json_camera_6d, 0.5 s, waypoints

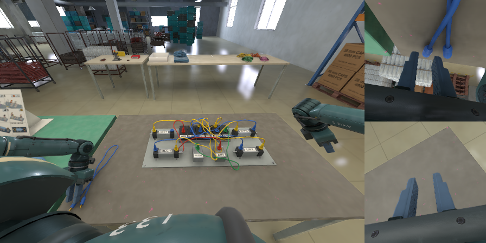R 577 100 484, 67 68 27, -30 60 -74, 24. L -444 314 493, -12 99 -8, 99 10 -13, 22. Base. Head 19 39. Camera 585, 0 -78 -63
{"right": {"position": [0.577, 0.100, 0.484], "rotation": [0.673, -0.418, -0.611, -0.303, 0.597, -0.743], "gripper": 0.024}, "left": {"position": [-0.444, 0.314, 0.493], "rotation": [0.116, 0.094, 0.989, 0.987, 0.105, -0.126], "gripper": 0.022}, "base": [0.000, 0.000, 0.000], "head": [0.335, 0.682]}

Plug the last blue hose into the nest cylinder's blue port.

{"right": {"position": [0.578, 0.100, 0.484], "rotation": [0.671, -0.419, -0.611, -0.304, 0.597, -0.743], "gripper": 0.024}, "left": {"position": [-0.444, 0.328, 0.501], "rotation": [0.119, 0.114, 0.986, 0.986, 0.106, -0.131], "gripper": 0.022}, "base": [0.000, 0.000, 0.000], "head": [0.334, 0.682]}
